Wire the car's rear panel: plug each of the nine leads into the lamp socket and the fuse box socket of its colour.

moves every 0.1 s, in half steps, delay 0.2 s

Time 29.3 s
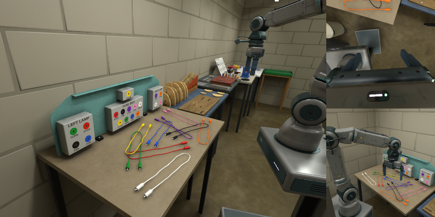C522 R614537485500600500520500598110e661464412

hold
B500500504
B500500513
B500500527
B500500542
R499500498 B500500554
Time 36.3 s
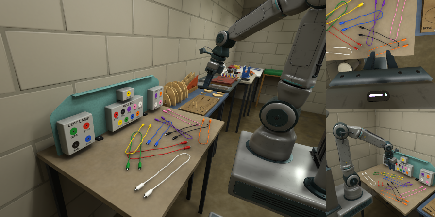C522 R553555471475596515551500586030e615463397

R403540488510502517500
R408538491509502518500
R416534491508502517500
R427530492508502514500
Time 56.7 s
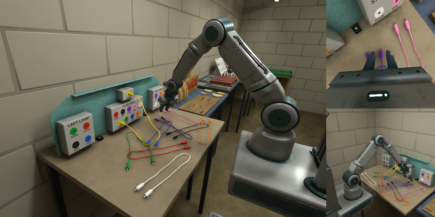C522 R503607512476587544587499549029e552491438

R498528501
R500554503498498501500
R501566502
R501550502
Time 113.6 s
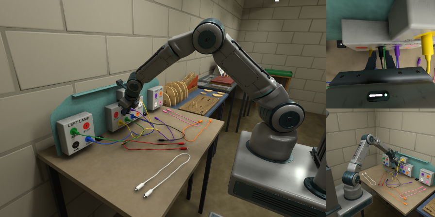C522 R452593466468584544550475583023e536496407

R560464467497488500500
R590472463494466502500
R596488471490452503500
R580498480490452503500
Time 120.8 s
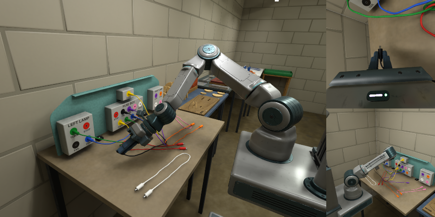C522 R458605394427564475538568563011e550517462

R383504530
R392512543
R415516546
R437512540
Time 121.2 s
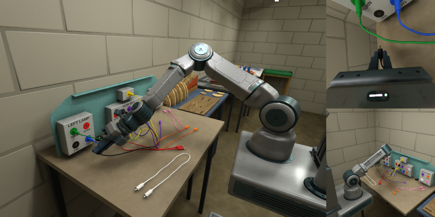C522 R435604394427564475538568563011e538517449

R465506524
hold
hold
hold
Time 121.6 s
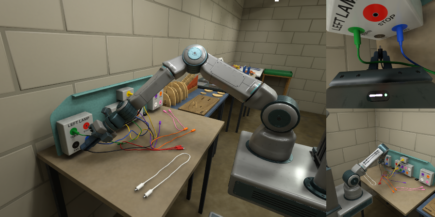C522 R421606402427564475538568563011e532519441

hold
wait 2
R502502499
hold
hold
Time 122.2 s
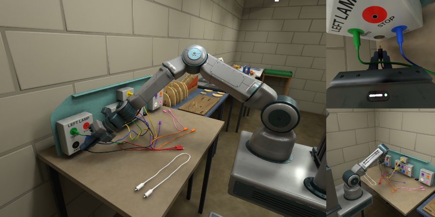C522 R421606402427564475538568563011e532519441

hold
R486498508
R475498516
R470498517
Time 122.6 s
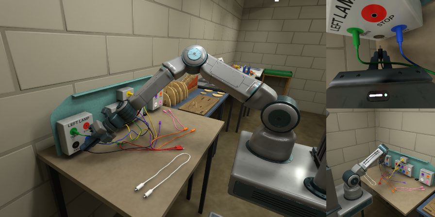C522 R421607402427564475538568563011e532519441

R476500515501502502500
R481498512
R483500510
R483500510
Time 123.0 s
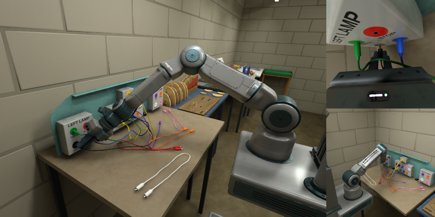C522 R416606405427563475538568563012e530519437

R483500510501502502500
R484500509
hold
hold
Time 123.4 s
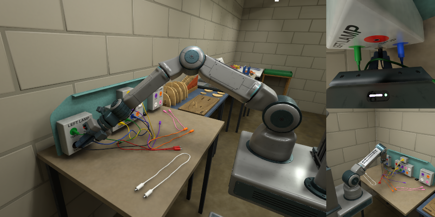C522 R414606406427563475538568563011e528520435

R488500507
R484500509500504503500
R483500510
R483500510502502503500
R483500510502502503500
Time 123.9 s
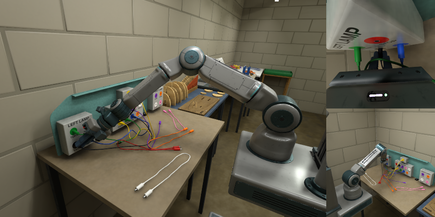C522 R414606406427563475538568563011e528520434

hold
hold
hold
R492500503501502502500
R499500498500500500500
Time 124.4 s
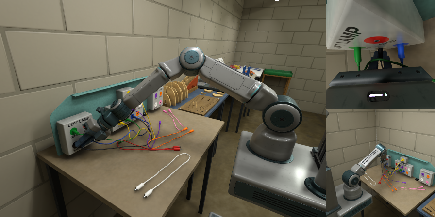C522 R414606406426563475538568563011e528520435

R502500499
R502500499
hold
hold
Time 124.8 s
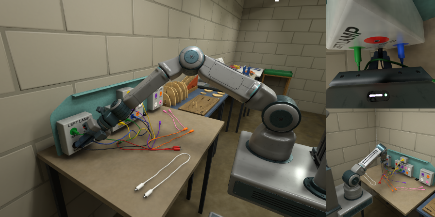C522 R414606406426563475538568563011e528520435

R502500499
R502500499500500500510
R502500499499500498505
R504496502
R522478506500500500500
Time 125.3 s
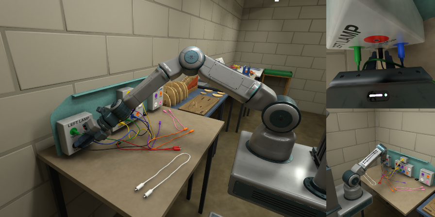C522 R414607406426563475537568563021e529520436

R548460517
R572444536
R583446551
R586454565505506496500
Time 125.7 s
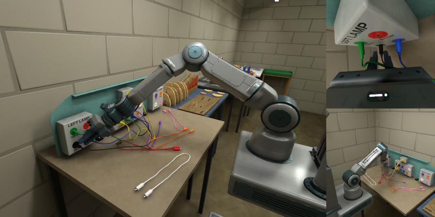C522 R420601407426563475538568563016e532516439

R588464574511512492513
R587472580516518488500
R585478584518522487500
R583484588519524486500
